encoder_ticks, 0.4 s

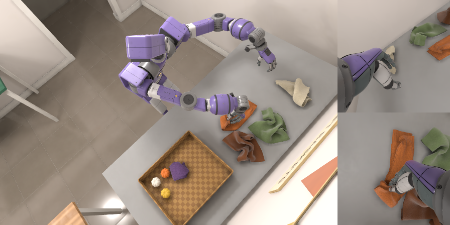R joints 108 -7 -82 30 75 -88 -15, 580 -5 38, -40 -51 -76, 47 60 -65, 0, tips 15 38 125, 22 50 126, 4 48 126, -13 47 121. L joints 93 62 -52 86 71 -66 9, 607 364 152, 0 0 -100, -99 17 0, 52, tips 14 -13 124, 21 -80 125, 4 -80 126, -13 -81 122. Torso joints 386. Base. Camera 760 -518 1311, -39 24 -89, 80 57 -19
3275,1968,1116,2386,2904,1049,1876,0,15,38,125,22,50,126,4,48,126,-13,47,121,3104,2758,1458,3031,2855,1293,2153,52,14,-13,124,21,-80,125,4,-80,126,-13,-81,122,386,0,0,2048

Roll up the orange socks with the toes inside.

3272,1949,1115,2347,2902,1062,1858,1,17,57,118,20,39,121,4,42,123,-13,47,121,3104,2758,1459,3031,2856,1294,2152,52,15,-14,124,21,-80,125,4,-80,126,-13,-80,122,386,0,0,2048
